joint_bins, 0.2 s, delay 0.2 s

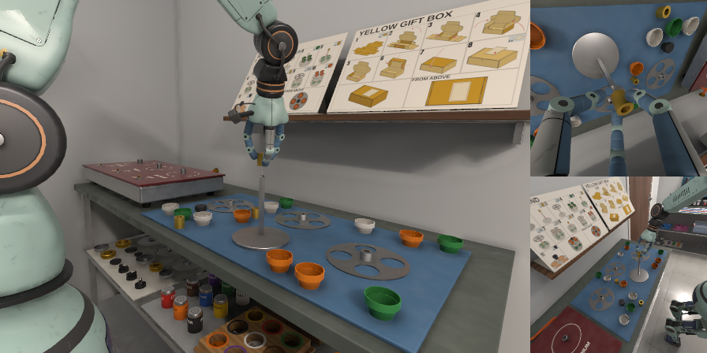R joints 9 1 116 33 46 -85, 430 27 230, 25 33 -91, 53 74 42, 32, tips 0 -29 147, 19 8 150, -20 8 151. Torso joints 230. Base. Camera -63 -448 291, 72 68 -17, 69 -72 2

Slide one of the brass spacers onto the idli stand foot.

129 130 133 134 122 122 31 128 128 128 128 128 128 128 128 128 128 128 128 128
